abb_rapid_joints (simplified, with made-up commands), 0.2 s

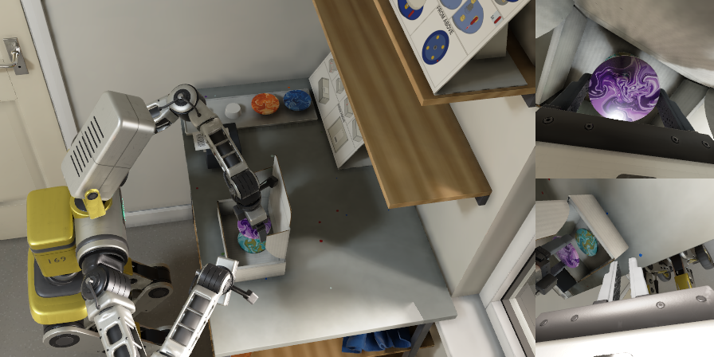R joints 125 81 -105 131 -69 73 -100, 350 -221 940, 25 41 -87, -42 -77 -48, 14. L joints 114 5 -108 84 -73 77 -92, 461 -26 887, 16 4 -99, 24 -97 0, 93. Torso joints 274. Base. Camera 197 -1030 2433, 17 59 -79, 97 -23 4
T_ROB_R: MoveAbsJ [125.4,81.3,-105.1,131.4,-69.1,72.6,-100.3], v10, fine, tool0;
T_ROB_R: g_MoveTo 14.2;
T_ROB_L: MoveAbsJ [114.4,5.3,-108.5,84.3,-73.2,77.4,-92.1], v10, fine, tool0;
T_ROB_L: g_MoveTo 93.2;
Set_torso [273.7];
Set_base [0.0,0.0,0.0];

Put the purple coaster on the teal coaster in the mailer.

T_ROB_R: MoveAbsJ [125.3,81.3,-105.2,131.3,-69.1,72.5,-100.3], v10, fine, tool0;
T_ROB_L: MoveAbsJ [113.4,5.1,-109.2,84.6,-74.1,76.4,-91.5], v50, fine, tool0;
T_ROB_L: g_MoveTo 80.0;
Set_base [0.0,0.1,0.0];
